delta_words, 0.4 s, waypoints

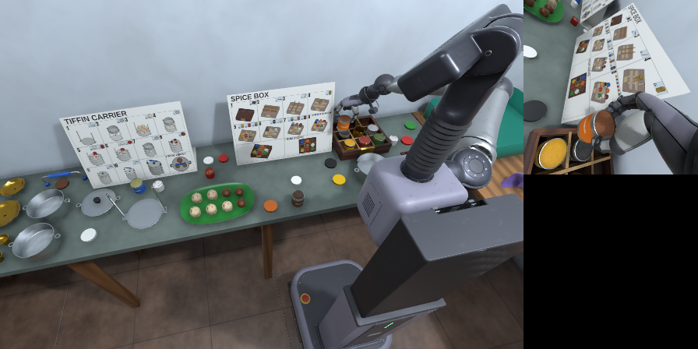R 316 744 874, 0 100 0, -88 0 47, 40, tips 13 13 104, 20 65 105, 5 65 105, -8 36 47. Base. Camera 916, -2 78 62, 100 2 0

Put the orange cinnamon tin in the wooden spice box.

R right 79 down 39 away 104 tipaway 0 close 15t501515498i499492499m500494499r500500500 B500500500
